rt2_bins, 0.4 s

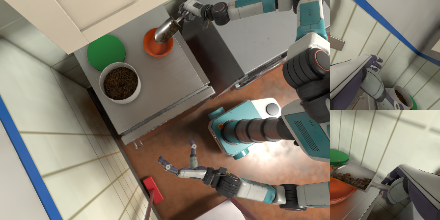R 116 -698 113, 36 -20 -91, 21 -93 29, 6, tips 15 37 121, 23 60 122, 6 57 121, -8 28 64, -17 31 56. L 470 -168 317, 0 -96 -26, -99 3 -13, 93, tips 20 20 118, 24 -117 111, 5 -107 122, -13 -105 120, -28 -102 98. Camera 478 -232 1207, -6 -10 -99, -87 50 0

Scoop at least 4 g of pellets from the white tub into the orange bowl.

0 141 123 145 118 175 143 255 128 128 128 128 128 128 128 128 128 128 128 128 128 128 128 128 128 128 128 128 128 0 128 128 128 128 128 128 128 128 128 128 128 128 128 128 128
